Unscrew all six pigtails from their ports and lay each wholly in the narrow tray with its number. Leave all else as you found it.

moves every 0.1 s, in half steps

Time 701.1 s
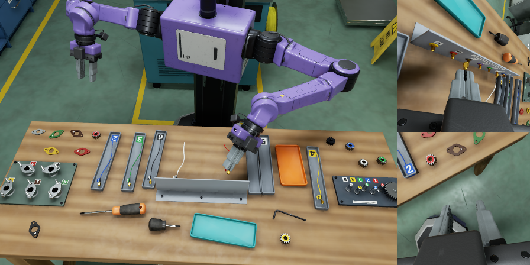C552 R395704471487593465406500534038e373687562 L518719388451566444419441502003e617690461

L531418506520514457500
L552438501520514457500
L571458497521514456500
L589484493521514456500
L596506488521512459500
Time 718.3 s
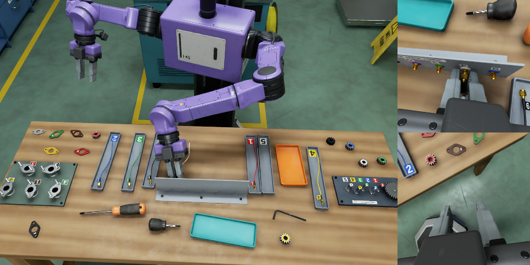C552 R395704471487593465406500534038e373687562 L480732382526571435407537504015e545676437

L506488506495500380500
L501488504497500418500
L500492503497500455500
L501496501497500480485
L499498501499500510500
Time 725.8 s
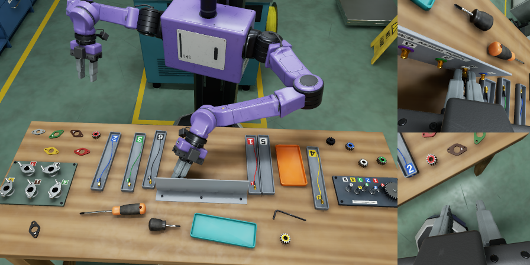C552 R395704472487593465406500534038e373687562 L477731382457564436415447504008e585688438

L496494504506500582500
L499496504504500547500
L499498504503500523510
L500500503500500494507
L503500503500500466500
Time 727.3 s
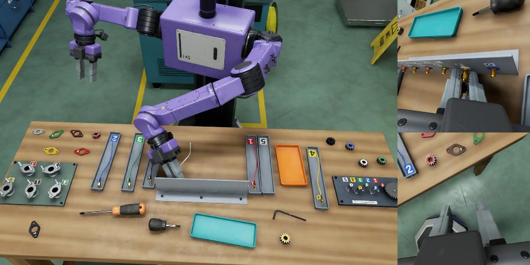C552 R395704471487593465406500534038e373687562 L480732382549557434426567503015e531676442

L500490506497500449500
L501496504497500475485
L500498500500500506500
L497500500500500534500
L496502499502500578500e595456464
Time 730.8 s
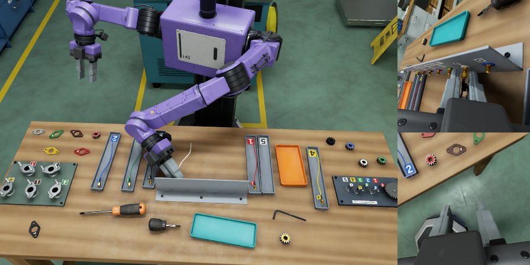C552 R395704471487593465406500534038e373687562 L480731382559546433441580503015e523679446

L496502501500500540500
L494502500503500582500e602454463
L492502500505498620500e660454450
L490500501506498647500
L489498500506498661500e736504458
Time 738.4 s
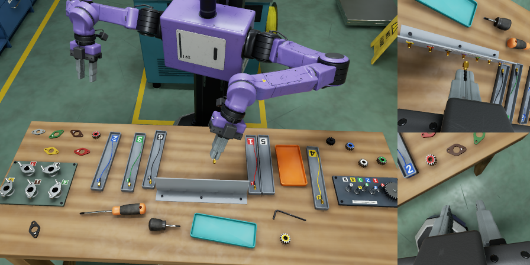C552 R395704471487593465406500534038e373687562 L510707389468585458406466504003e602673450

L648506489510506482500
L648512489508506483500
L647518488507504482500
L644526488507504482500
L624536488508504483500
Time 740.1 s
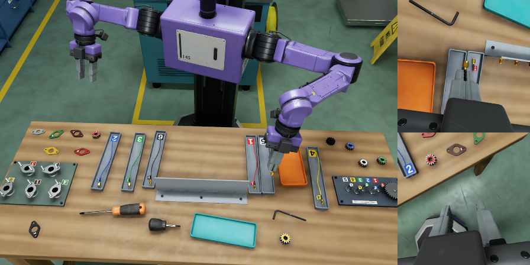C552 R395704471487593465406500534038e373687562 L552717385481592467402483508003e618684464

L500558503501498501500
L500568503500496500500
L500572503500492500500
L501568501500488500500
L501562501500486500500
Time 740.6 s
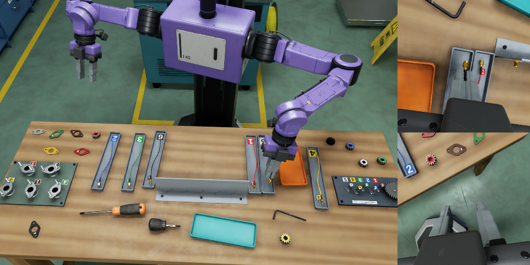C552 R395704471487593465406500534038e373687562 L552729386482593466402483504003e620687464

L500548500500486500500
L500534500500488500500
hold
L499508501500496500510
L499502501500498500506
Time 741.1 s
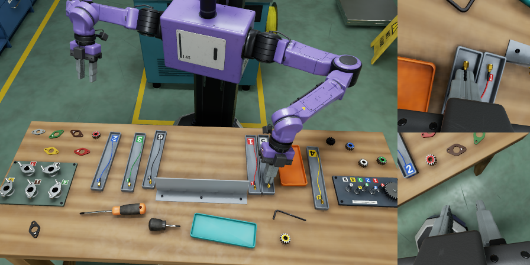C552 R395704471487593465406500534038e373687562 L552736386485593465402483497003e620688464

hold
L500500500
hold
hold
L500484500
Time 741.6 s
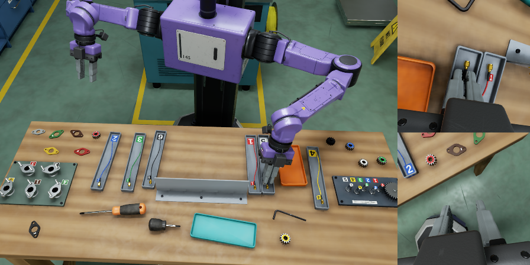C552 R395704471487593465406500534038e373687562 L552736386485593465402483497008e619688464

L500466500
L500430500
L500398500e494484494
L500374506500502500500
L500368514500506497510
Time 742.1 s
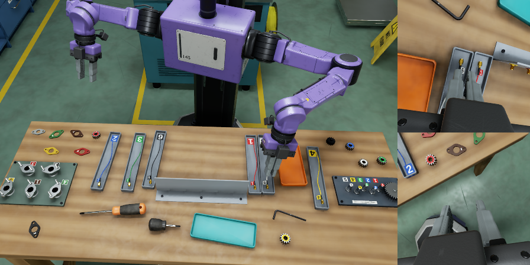C552 R395704471487593465406500534038e373687562 L552723386485593465402483497008e619685464

L499382544499516493500
L495406576496528487520
L495436605494536483500
L495460619493542482507
L496478615494540480500
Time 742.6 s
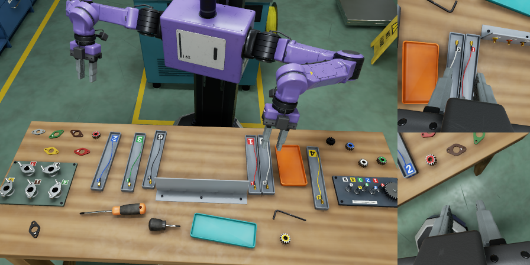C552 R395704471487593465406500534038e373687562 L551705400486592465401490514035e621684467

L495490605496538482503
L495496582497530486500
L497500559497522489500
L499502535
hold
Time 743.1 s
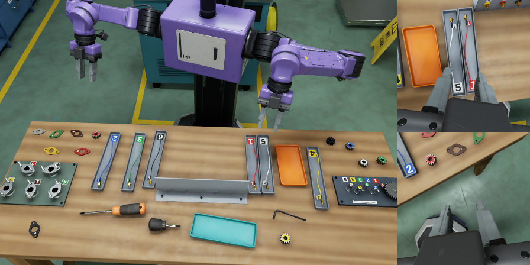C552 R395704471487593465406500534038e373687562 L550704415487592464405500533038e624687472

hold
hold
hold
hold
hold
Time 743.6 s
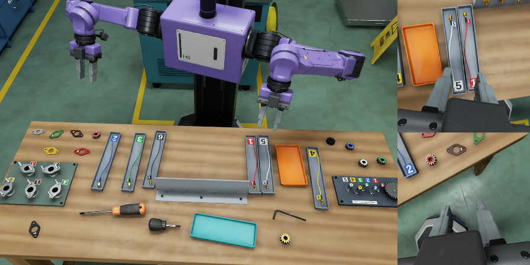C552 R395704471487593465406500534038e373687562 L550704416488593464406500533038e624687472

hold
hold
hold
hold
hold
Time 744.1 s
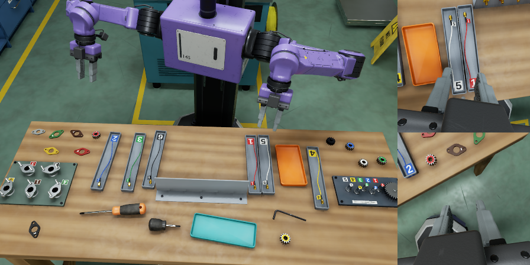C552 R395704471487593465406500534038e373687562 L550704416488593465406500533038e624687472

done
